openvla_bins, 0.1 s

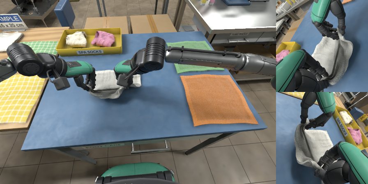R -50 -28 503, -1 58 82, -77 -53 36, 4, tips 18 38 124, 20 59 126, 3 54 126, -13 48 122, -28 50 109. L -186 -23 494, -1 57 82, -64 63 -44, 4, tips 13 -33 125, 21 -51 126, 2 -52 126, -12 -48 122, -28 -85 110. Base. Head -5 47. Camera 1266, 1 -57 -82

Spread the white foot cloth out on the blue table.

128 128 128 128 128 128 0 128 128 128 128 128 128 128 128 128 128 128 128 128 128 128 128 128 128 128 128 128 0 128 128 128 128 128 128 128 128 128 128 128 128 128 128 128 124 128 128 128 128
